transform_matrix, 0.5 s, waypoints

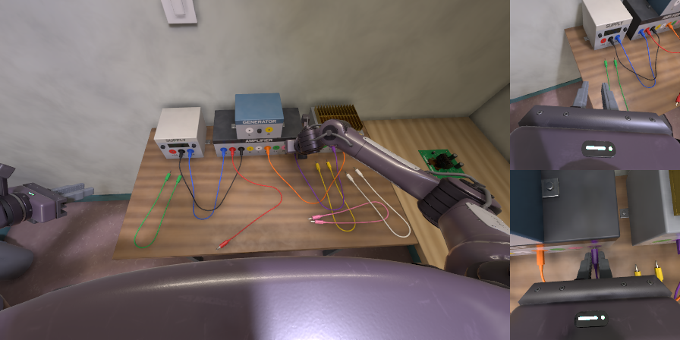R 599 -191 841, 50 0 -87, 0 -100 0, 12. L 387 453 987, 65 -31 -70, -42 -91 1, 24. Base. Camera 122 -2 1477, 53 -3 -85, -6 -100 0
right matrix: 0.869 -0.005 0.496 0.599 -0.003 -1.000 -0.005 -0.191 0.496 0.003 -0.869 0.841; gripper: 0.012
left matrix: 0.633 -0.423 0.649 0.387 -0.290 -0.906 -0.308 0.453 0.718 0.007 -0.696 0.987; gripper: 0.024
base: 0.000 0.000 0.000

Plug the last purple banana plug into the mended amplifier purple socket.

right matrix: 0.852 -0.010 0.523 0.617 -0.009 -1.000 -0.005 -0.191 0.523 -0.001 -0.853 0.846; gripper: 0.000
left matrix: 0.633 -0.423 0.648 0.387 -0.289 -0.906 -0.309 0.453 0.718 0.008 -0.696 0.987
base: 0.000 0.000 -0.001
